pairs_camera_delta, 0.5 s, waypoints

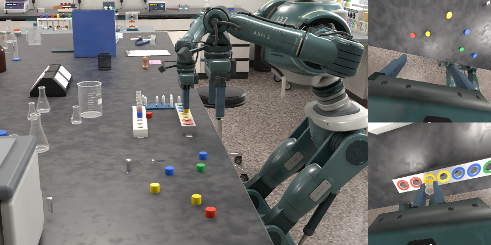R 6 -65 2028, 0 96 29, -10 -29 95, 19. L 79 -43 1375, 0 95 30, -9 -30 95, 110. Base. Camera 613, 0 -96 -29

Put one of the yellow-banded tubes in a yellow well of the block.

R: position x=+0 y=+0 z=+0 rotation rx=-0.1 ry=+0.0 rz=+0.1 grip=+12 | L: position x=+0 y=+0 z=+0 | base forward=+0 left=+0 turn_left=+0.0
